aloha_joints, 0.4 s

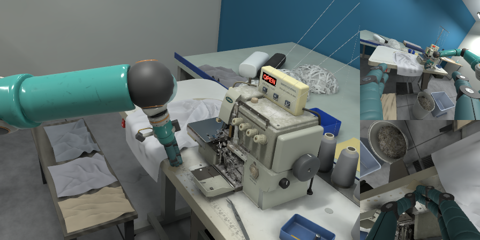R joints 73 106 -71 114 -107 63 -167, 431 -515 780, 14 -29 -95, 90 43 0, 0, tips 0 -6 145, 12 0 145, -12 0 146. L joints 30 42 17 140 -80 58 -92, 397 112 1024, 33 -94 -7, -87 -33 37, 126, tips 0 75 145, 12 -74 147, -12 -74 147. Torso joints 385. Camera -457 -798 1430, 84 26 -48, 31 -95 3
[0.531, 0.741, 0.293, 2.445, -1.401, 1.006, -1.611, 1.00, 0.000, 0.075, 0.145, 0.012, -0.074, 0.147, -0.012, -0.074, 0.147, 1.274, 1.854, -1.240, 1.994, -1.869, 1.107, -2.921, 0.00, 0.000, -0.006, 0.145, 0.012, 0.000, 0.145, -0.012, 0.000, 0.146, 0.385]

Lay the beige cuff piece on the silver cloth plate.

[0.532, 0.742, 0.292, 2.445, -1.402, 1.005, -1.609, 1.00, 0.000, 0.075, 0.145, 0.012, -0.074, 0.147, -0.012, -0.074, 0.147, 1.270, 1.860, -1.241, 1.995, -1.855, 1.103, -2.917, 0.00, 0.000, 0.003, 0.141, 0.012, -0.006, 0.143, -0.012, -0.007, 0.142, 0.385]
